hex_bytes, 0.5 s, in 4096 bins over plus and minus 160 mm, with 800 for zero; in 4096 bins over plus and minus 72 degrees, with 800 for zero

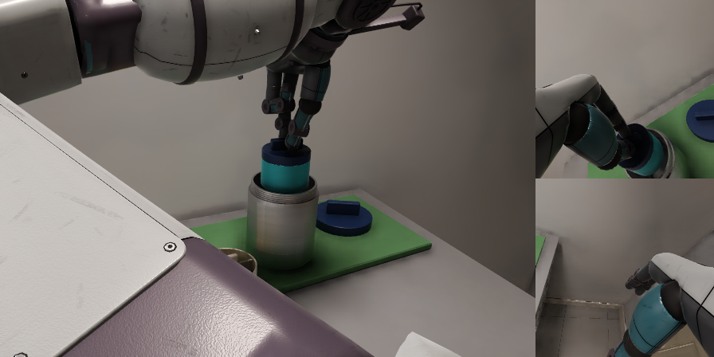R 585 94 578, 0 100 0, -2 0 100, 119, tips 21 -14 152, 30 130 154, 6 130 155. L 40 208 668, -6 100 3, 47 5 -88, 0, tips 21 -44 153, 24 -71 154, 9 -56 79. Base. Camera 423, 2 39 92, 100 -5 0

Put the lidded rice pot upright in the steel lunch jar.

80080080080080080000080080080080080080080080080081D82BAF97F67F9801FFF800800800800800800800800800800800800
